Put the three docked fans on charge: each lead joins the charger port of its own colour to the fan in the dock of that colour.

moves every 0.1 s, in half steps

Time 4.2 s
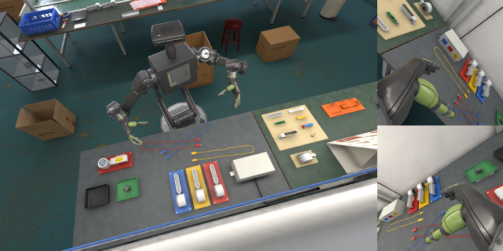C560 R423713362592538492484519403096t515488623i521606624m504606625r487607622l472604602e361755424 L544712411439535429422460548096t515512623i521394624m504394625r487393622l472396602e583737505

R500498500
R500496500 L502496500
R502486500e500488500 L502486500e500488500
R502474500e500474500 L502474500e500474502
R502462500e500464500 L500462500e500462502
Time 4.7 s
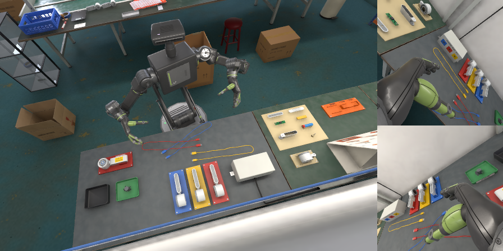C560 R423710362592538492484519403096t515488623i521606624m504606625r487607622l472604602e361752424 L544709411439535429422461548096t515512623i521394624m504394625r487393622l472396602e583734505

R500454500e498456498 L500454500e500456498
R500444500e495448493 L502444500e502452492
R500450502e497452495 L502450500e501456496
R502456502e500460500 L500458500e500460500
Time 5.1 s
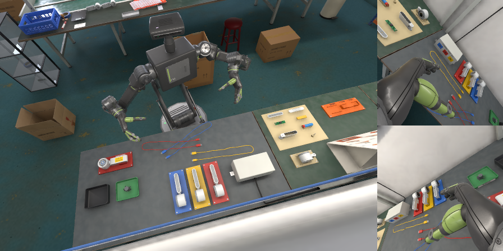C560 R423700362592538492484519403096t515488623i521606624m504606625r487607622l472604602e360742423 L544698411439535429422461548096t515512623i521394624m504394625r487393622l472396602e583724504

R502458500e502460500 L500460502e500460502
R500456500e500458500 L500458502e500458502
R500456500e500458500 L502458500e500458500
R500456500e500458500 L502456500e500458500
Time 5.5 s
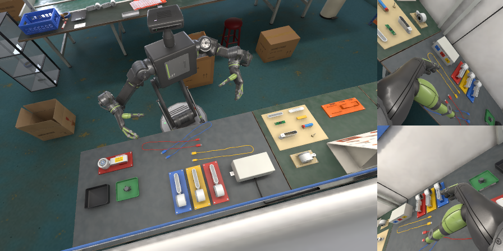C560 R423691362592538492484519403096t515488623i521606624m504606625r487607622l472604602e360733423 L544689411439535429422461548096t515512623i521394624m504394625r487393622l472396602e583715504

R502458500e500458500 L500456502e500458500
R502458502e500460502 L500458502e500460500
R500460502e502462502 L500460500e500460502
R500458502e502460502 L502458500e500460502
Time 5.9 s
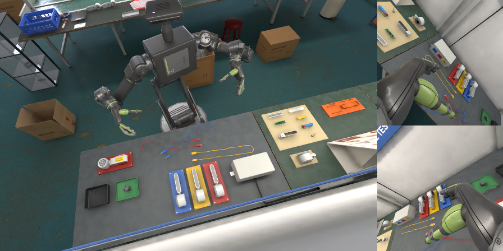C560 R423682362592538492484519403096t515488623i521606624m504606625r487607622l472604602e360724423 L543680411439535429422461548096t515512623i521394624m504394625r487393622l472396602e583706504

R500456502e500458500 L502458502e500458502
R502456502e500458500 L500458502e500460500
R502460502e502462502 L500460502e500460502
R500468500e505468507 L500468502e498464508
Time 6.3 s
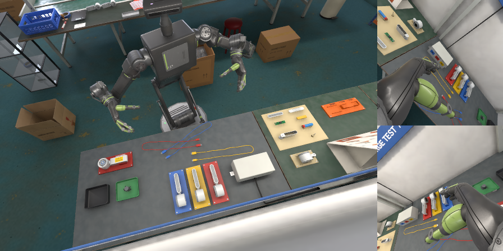C560 R423673362592538492484519403096t515488623i521606624m504606625r487607622l472604602e360715423 L544671411439535429422460548096t515512623i521394624m504394625r487393622l472396602e583697504

R500480502e505480507 L502482502e498476510
L502492502
hold
hold
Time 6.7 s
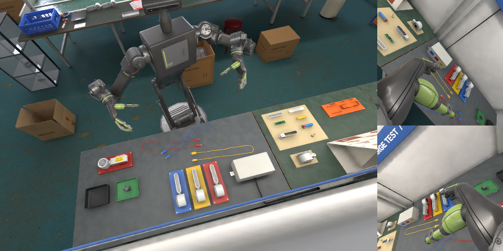C560 R423671362592538492484519403096t515488623i521606624m504606625r487607622l472604602e361713424 L544670411439535429422460548096t515512623i521394624m504394625r487393622l472396602e583694505

hold
hold
E504504
E523522
E548547
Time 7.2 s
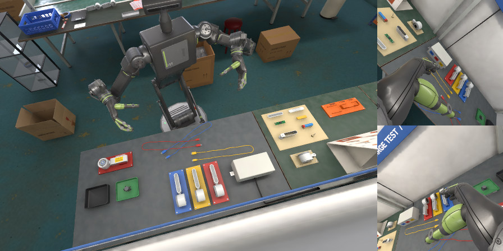C560 R423671362592538492484519403096t515488623i521606624m504606625r487607622l472604602e361713424 L544669411439535429422460548096t515512623i521394624m504394625r487393622l472396602e583694505

E566565
E564562
E543541
hold
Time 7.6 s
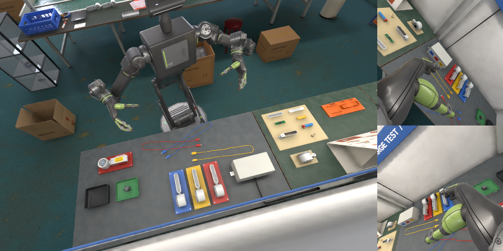C560 R423671362592538492484519403096t515488623i521606624m504606625r487607622l472604602e361713424 L544669411439535429422460548096t515512623i521394624m504394625r487393622l472396602e583694505

hold
hold
hold
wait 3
L502498501499500497500
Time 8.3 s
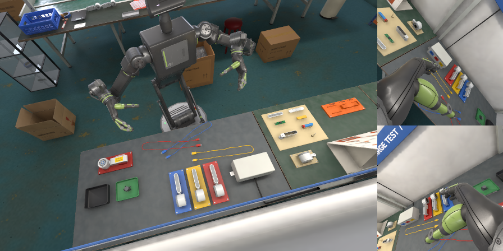C560 R423671362592538492484519403096t515488623i521606624m504606625r487607622l472604602e361713424 L544669411439535429422460548096t515512623i521394624m504394625r487393622l472396602e583694505

L507502499499500493500
L516508500500502487500e496508503
L523512499500504479500e494514503
L530516500499504472500e493514508
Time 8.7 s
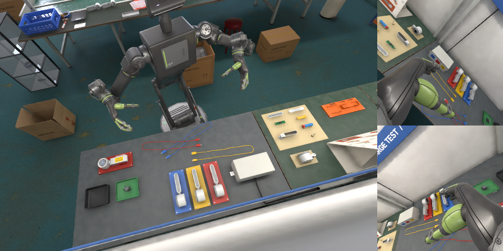C560 R423671362592538492484519403096t515488623i521606624m504606625r487607622l472604602e361713424 L547671411442541430419468549096t515512623i521394624m504394625r487393622l472396602e583696506

L537522500502504467500e493514510
L543526501503504461500e492516511
L551532503506504455500e491518513
L558540507509504450500e489522517
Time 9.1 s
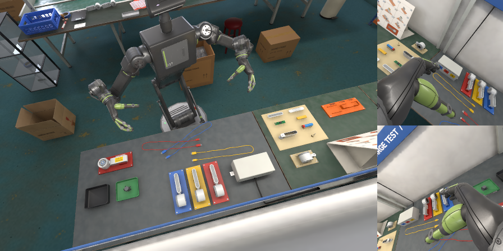C560 R423671362592538492484519403096t515488623i521606624m504606625r487607622l472604602e361713424 L557678411454558433415491551096t515512623i521394624m504394625r487393622l472396602e581699508

L563544509514506446500e489522517
L568548514520506443500e487522516
L574550520524506440500e486522517
L576554528528508440500e485522524
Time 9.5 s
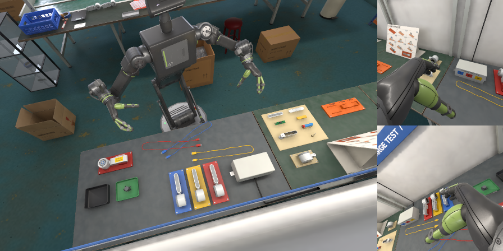C560 R423671362592538492484519403096t515488623i521606624m504606625r487607622l472604602e361713424 L572689414480581444419519556096t515512623i521394624m504394625r487393622l472396602e578704512

L578556536534508441500e485522524
L577554542539508441500e483520523
L579554548542510443500e482520524
L576552553546510445500e484518525
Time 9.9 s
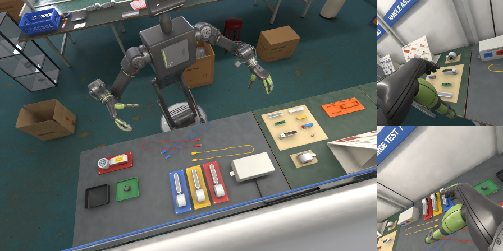C560 R423671362592538492484519403096t515488623i521606624m504606625r487607622l472604602e361713424 L591702423516594469435533568096t515512623i521394624m504394625r487393622l472396602e574708518

L571548557548510449500e484518525
L566542559548510453500e483514523
L559536559547508460500e486512522
L553532558547508464500e487510520
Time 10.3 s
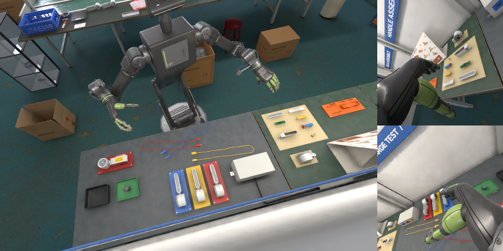C560 R423671362592538492484519403096t515488623i521606624m504606625r487607622l472604602e361713424 L607712437547588500451526583096t515512623i521394624m504394625r487393622l472396602e571711523

L546526554546508470500e488508518
R500498500 L539520549541506475500e490506515
L532516542534506480500e491506513
L522510535526504485500e492506511
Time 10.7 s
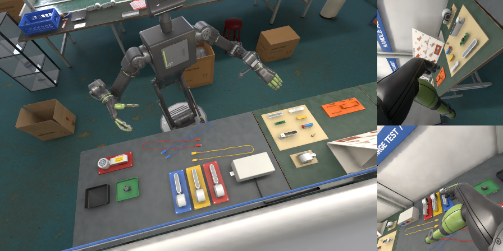C560 R423671362592538492484519403096t515488623i521606624m504606625r487607622l472604602e361713424 L616716448563574523459507591096t515512623i521394624m504394625r487393622l472396602e568713527

L515506526520502488500e493504508
L511504517514502492500e497502505
Le499500502
L501498503
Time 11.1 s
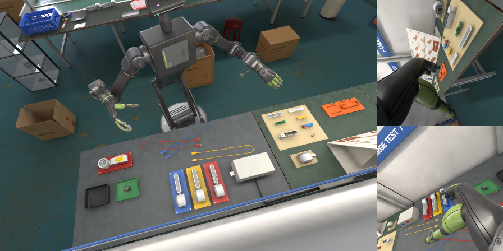C560 R423671362592538492484519403096t515488623i521606624m504606625r487607622l472604602e361713424 L619717452568567529460500592096t515512623i521394624m504394625r487393622l472396602e568714528

hold
hold
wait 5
L504506493502500501500
L508512486
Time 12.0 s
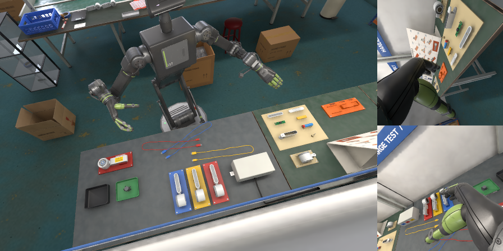C560 R423671362592538492484519403096t515488623i521606624m504606625r487607622l472604602e361713424 L619718452568568530460500592096t515512623i521394624m504394625r487393622l472396602e568714528

L507508490
hold
hold
L499498502
hold
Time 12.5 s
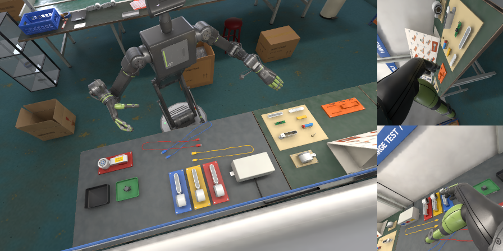C560 R423671362592538492484519403096t515488623i521606624m504606625r487607622l472604602e361713424 L620719450568568530460500592096t515512623i521394624m504394625r487393622l472396602e568714527

Ri499500500m500493500r500499500
Ri497500500m500467494r500480501l501492504
Ri495500500m501445473r501448487l503463506
Rm502451457r502438457l507439486
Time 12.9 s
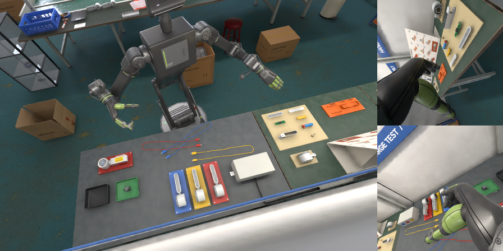C560 R423671362592538492484519403078t515488623i517605624m505558608r488565615l474577609e361713424 L620719450568568530460500592096t515512623i521394624m504394625r487393622l472396602e568714527

Ri497500500m502474462r502460448l506448460
Rm501493480r502488463l504475456
Rm500498493r501499488l500497472
Rm500500495r500500498l500500492
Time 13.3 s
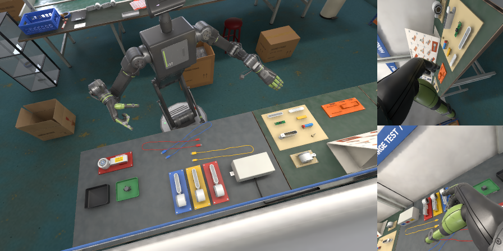C560 R423671362592538492484519403071t515488623i515605624m506544579r490540569l479538564e361713424 L620719450568568530460500592096t515512623i521394624m504394625r487393622l472396602e568714527

Rm500500496r500500498l501500498
R500502500499500502500r500500498l501500498
R500510496500500504500r500500498l500500498
R500524488497502510500r500500498l500501499e512510500
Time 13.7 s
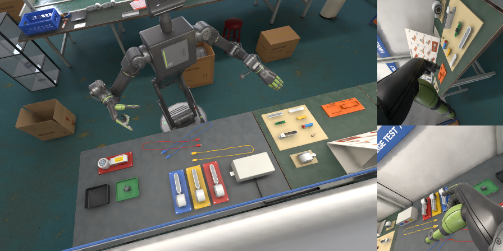C560 R423672361591540492483518403072t515488623i515605624m506544575r490540567l479538560e361713424 L620719450568568530460500592096t515512623i521394624m504394625r487393622l472396602e568714527

R499536481496504516500l500501499e517516498
R502548476496504520500e522520498
R504562472497502526500e526522498
R505572471496502532500e530526498
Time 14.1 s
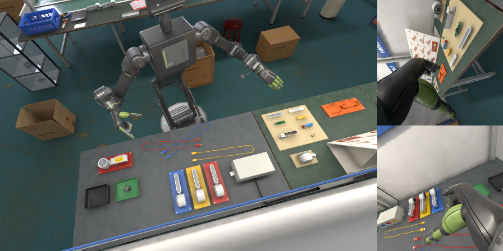C560 R423685355583555489479512403072t515488623i515605624m506544575r490540566l479539559e365717424 L620719450568568530460500592096t515512623i521394624m504394625r487393622l472396602e568714527

R507582470495500538500e535528499
R513590473495498543500e540530497
R517594477497494548500e547532498
R520594484496492553500e552532496
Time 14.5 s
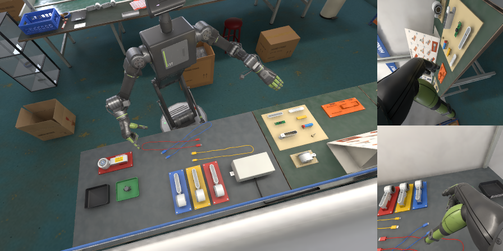C560 R425706350561578489480502402072t515488623i515605624m506544575r490540566l479539559e374724424 L620719450568568530460500592096t515512623i521394624m504394625r487393622l472396602e568714527

R525592488497488555500e556532498
R530588496498486558500e560530499
R533578502497482560500e563528498
R537566507496480562500e565526497
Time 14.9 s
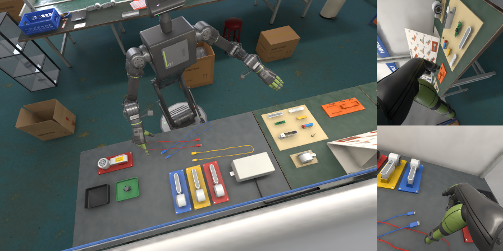C560 R431725349524597492493494400072t515488623i515605624m506544575r490540566l479539559e387730423 L620719450567568530460499592096t515512623i521394624m504394625r487393622l472396602e568714527

R542554511496478562500e569522499
R543540517496476562500e569518499
R544524519497476560500e568514501
R545510522494476556500e566510500
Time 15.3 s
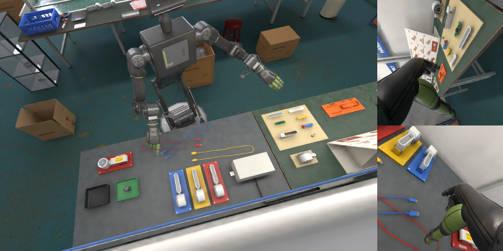C560 R439733352481598490515493401072t515488623i515605624m506544575r490540566l479539559e402734423 L620719450568568530460500592096t515512623i521394624m504394625r487393622l472396602e568714527

R544496524494478553500e563508502 L497498501
R541488525493480551500e561506501
R540478526493482546500e556502501
R536474526494484540500e551502503
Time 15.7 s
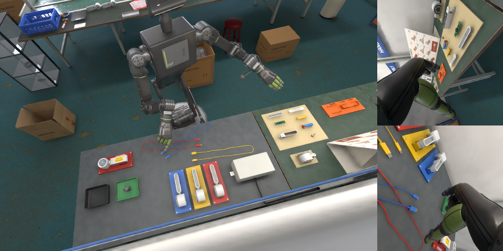C560 R447730357449584480531497405072t515488623i515605624m506544575r490540566l479539559e415735423 L620719450567568530460499592096t515512623i521394624m504394625r487393622l472396602e568714527

R532470524493488535500e544500503
R527472522493490530500e538498502
R523474521494492524500e530498503
R515478518495494518500e524498502
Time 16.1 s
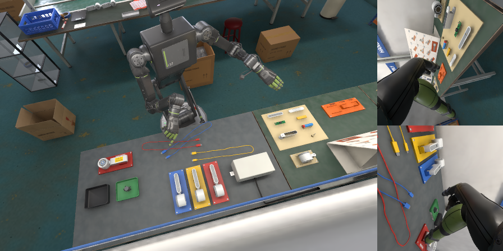C560 R453724362435571472539499408072t515488623i515605624m506544575r490540566l479539559e423735424 L620719450567568530460500592096t515512623i521394624m504394625r487393622l472396602e568714527

R509482512496496511500e518498501
R505490507499498506500e511498501
R501496503
R497498501500500500500
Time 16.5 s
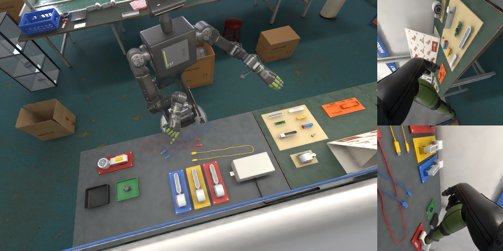C560 R454722363432567471540500408072t515488623i515605624m506544575r490540566l479539559e425735424 L620719450567568530460500592096t515512623i521394624m504394625r487393622l472396602e568714527

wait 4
R497498501
hold
R496498500
hold
R497498501
hold
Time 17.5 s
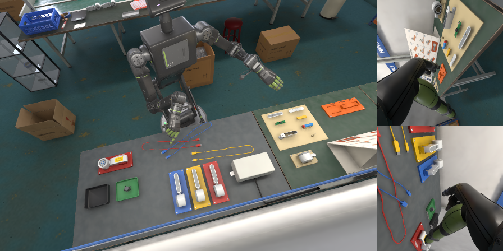C560 R454722363432567471540500408072t515488623i515605624m506544575r490540566l479539559e425735424 L620719450567568530460500592096t515512623i521394624m504394625r487393622l472396602e568714527

B502502499
B507509495
B514518488
B521528482
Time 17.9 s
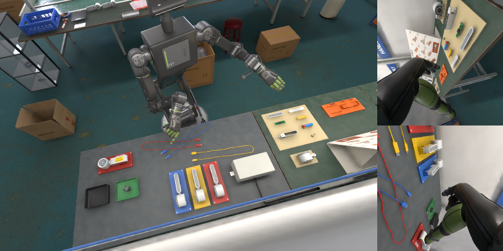C560 R455722362432568472539500408072t515488623i515605624m506544575r490540566l479539559e429735424 L623718447568567528462500592096t515512623i521394624m504394625r487393622l472396602e573714524

B528536477
B533542474
B537547471
B540550468
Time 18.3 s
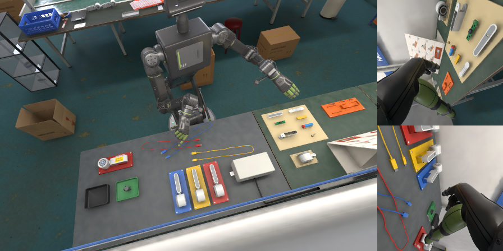C560 R468722359430568477531500405072t515488623i515605624m506544575r490540566l479539559e446735422 L642719431570568523469500595096t515512623i521394624m504394625r487393622l472396602e597714511

B542551467
B541550468
B539548469
B535544472
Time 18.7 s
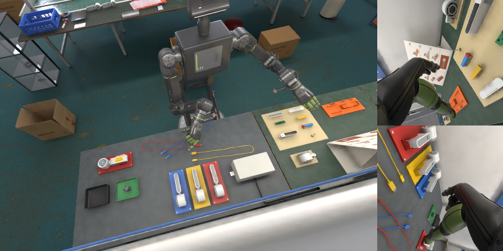C560 R483722352428567484522500402072t515488623i515605624m506544575r490540566l479539559e466735418 L663719407572568516478499598096t515512623i521394624m504394625r487393622l472396602e626714492

B530538476
B524531480
B517522486
B509513492
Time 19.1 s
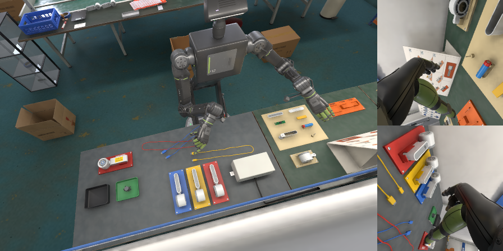C560 R492722348427567488516500401072t515488623i515605624m506544575r490540566l479539559e479735415 L675719391573568512484499599096t515512623i521394624m504394625r487393622l472396602e643714478

hold
hold
hold
hold
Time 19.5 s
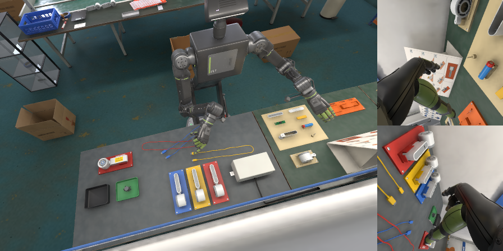C560 R491722348427568489515500401072t515488623i515605624m506544575r490540566l479539559e480735415 L675718391573567511485500599096t515512623i521394624m504394625r487393622l472396602e644714478

hold
hold
hold
hold
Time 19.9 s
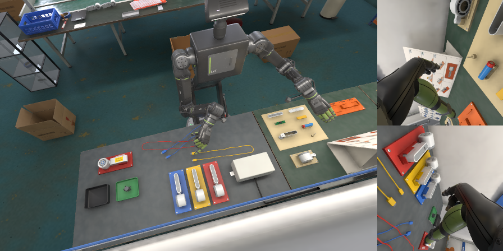C560 R493722348427567489516500401072t515488623i515605624m506544575r490540566l479539559e480735414 L676719390573568512485499599096t515512623i521394624m504394625r487393622l472396602e644714477

hold
hold
R500518500t500509501i500486501
R504542499500500498500t500512501i500484501
